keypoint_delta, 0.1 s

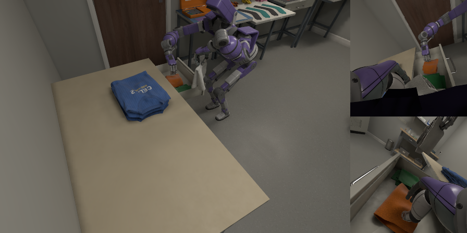R 2 961 1419, 4 99 -10, 35 -11 -93, 33, tips 15 23 124, 21 71 125, 4 71 125, -13 72 122. L 175 684 1108, 0 100 0, 85 0 -52, 4, tips 14 -41 123, 20 -60 125, 5 -60 125, -13 -55 122. Base. Camera 1697, 1 73 69, 100 -2 0

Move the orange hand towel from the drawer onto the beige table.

R500513507500501506500498490t500495500i500505500m500505500r500505500 L500500500496500502504500498t504483493i500511496m500506498r500500500 B500500500
